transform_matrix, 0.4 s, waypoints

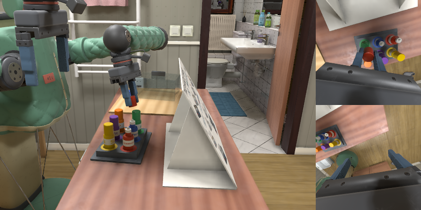R 557 -685 318, 0 0 -100, 0 -100 0, 110. L 627 -331 144, 24 -8 -97, -33 -94 -1, 28. Camera 882 -1206 453, -18 93 -34, 98 19 1
right matrix: 1.000 0.000 -0.002 0.557 0.000 -1.000 0.001 -0.685 -0.002 -0.001 -1.000 0.318; gripper: 0.110
left matrix: 0.912 -0.334 0.238 0.627 -0.324 -0.943 -0.078 -0.331 0.251 -0.006 -0.968 0.144; gripper: 0.028

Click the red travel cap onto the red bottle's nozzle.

right matrix: 1.000 0.001 -0.002 0.557 0.001 -1.000 0.002 -0.684 -0.002 -0.002 -1.000 0.318
left matrix: 0.936 -0.137 0.324 0.636 -0.131 -0.991 -0.042 -0.423 0.327 -0.003 -0.945 0.146; gripper: 0.000
